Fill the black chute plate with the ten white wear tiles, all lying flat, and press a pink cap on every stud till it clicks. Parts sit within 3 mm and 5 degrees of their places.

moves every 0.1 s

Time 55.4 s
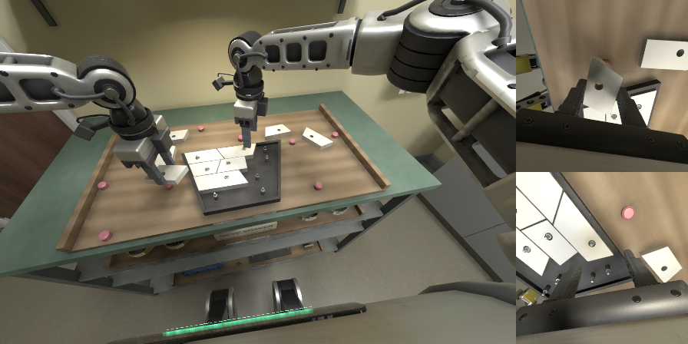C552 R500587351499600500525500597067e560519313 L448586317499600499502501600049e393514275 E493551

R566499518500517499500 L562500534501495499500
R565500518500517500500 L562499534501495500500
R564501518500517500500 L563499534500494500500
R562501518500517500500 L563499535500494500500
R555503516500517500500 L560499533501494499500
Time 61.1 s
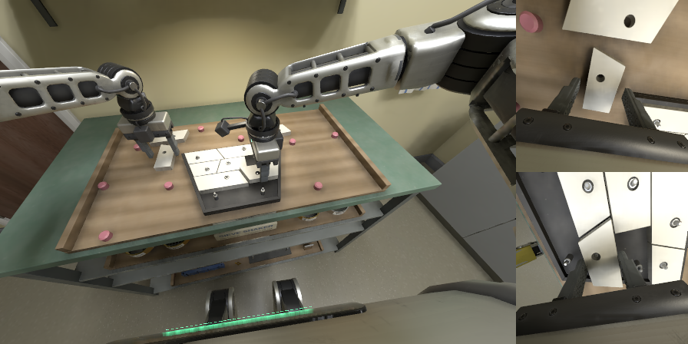C552 R504595323500600500479500598049e572519311 L429598343500600500599500514067e397527281 E493551

R500507500
L500501500
L500500500
hold
R500500500500501500510 L500500500500500500472
R500500500500501500508
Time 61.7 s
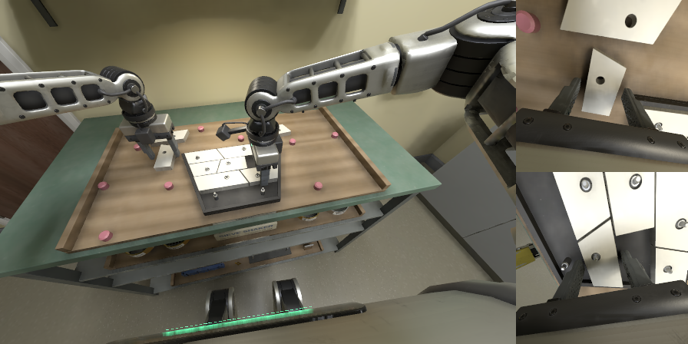C552 R504597323500600500480500598058e572520311 L429599343500600500599500514050e397527281 E493551

hold
hold
R500498500 L500498500
R500489500 L500486500
R501479500500501500500 L500475500
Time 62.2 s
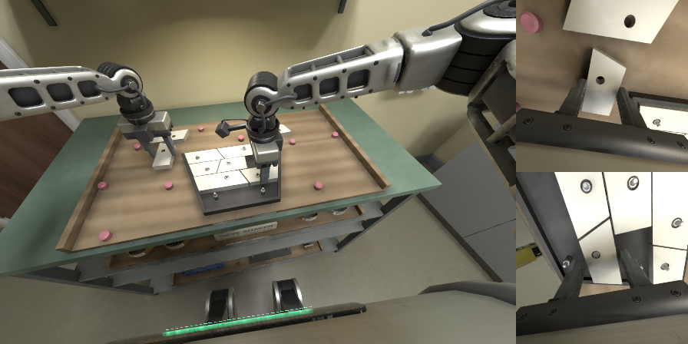C552 R504594323500600500480500598057e572519311 L429596343500600500599500514049e397526281 E493551

R503473503500508500500 L500479500
R507474506500518500500 L500491500
R513483512500532500500
R520492517500544500500e514491494 L501497500500501500500
R527497524499549500500 L507487499500506500500
